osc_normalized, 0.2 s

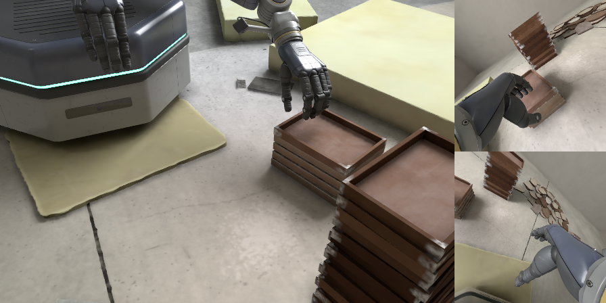R 359 46 276, 0 0 -100, 100 0 0, 96, tips 15 -12 123, 21 106 124, 4 106 125, -13 107 122, -28 104 102. L 418 386 104, 32 -9 -94, -94 -13 -31, 54, tips 15 -12 124, 21 -82 125, 4 -81 125, -12 -79 122, -28 -83 110. Camera 1080 -27 608, -73 28 -63, 36 93 -1

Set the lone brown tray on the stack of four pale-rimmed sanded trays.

[0.000, 0.000, 0.000, 0.000, 0.000, 0.000, -1.00, 0.000, 0.000, 0.000, 0.000, 0.000, 0.000, 0.000, 0.000, 0.000, 0.000, 0.000, 0.000, 0.000, 0.000, 0.000, -0.021, -0.003, 0.180, 0.000, 0.000, 0.000, -0.20, 0.000, 0.000, 0.000, 0.000, 0.000, 0.000, 0.000, 0.000, 0.000, 0.000, -0.015, 0.003, 0.000, -0.006, 0.000]
